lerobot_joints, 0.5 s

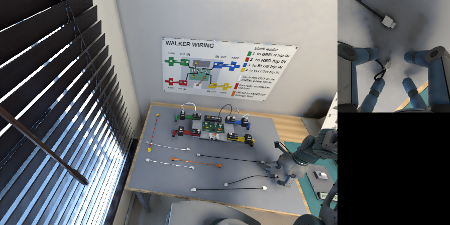R joints 82 -60 38 115 0 27 75, 404 -298 29, -1 0 -100, -14 -99 0, 67, tips 0 -48 157, 39 0 157, 0 38 157, -39 0 158. Torso joints 578. Base. Camera 17 178 806, 65 13 -75, 19 -98 0
{"j1.pos": 82.4, "j2.pos": -60.0, "j3.pos": 38.4, "j4.pos": 115.4, "j5.pos": 0.2, "j6.pos": 26.7, "j7.pos": 75.5, "grip.pos": 42, "thumb_x.pos": 0.0, "thumb_y.pos": -47.6, "thumb_z.pos": 157.4, "index_x.pos": 38.6, "index_y.pos": 0.0, "index_z.pos": 157.2, "middle_x.pos": 0.0, "middle_y.pos": 38.4, "middle_z.pos": 157.4, "ring_x.pos": -38.8, "ring_y.pos": 0.0, "ring_z.pos": 157.6, "t1.pos": 578.1, "forward.pos": 0.0, "left.pos": 0.0, "turn_left.pos": 0.0}

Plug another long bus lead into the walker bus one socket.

{"j1.pos": 82.6, "j2.pos": -60.5, "j3.pos": 36.2, "j4.pos": 116.5, "j5.pos": 0.4, "j6.pos": 26.9, "j7.pos": 75.7, "grip.pos": 42, "thumb_x.pos": 0.0, "thumb_y.pos": -48.1, "thumb_z.pos": 157.3, "index_x.pos": 39.1, "index_y.pos": 0.0, "index_z.pos": 157.3, "middle_x.pos": 0.0, "middle_y.pos": 38.7, "middle_z.pos": 157.4, "ring_x.pos": -38.9, "ring_y.pos": 0.0, "ring_z.pos": 157.5, "t1.pos": 578.1, "forward.pos": 0.0, "left.pos": 0.0, "turn_left.pos": 0.0}
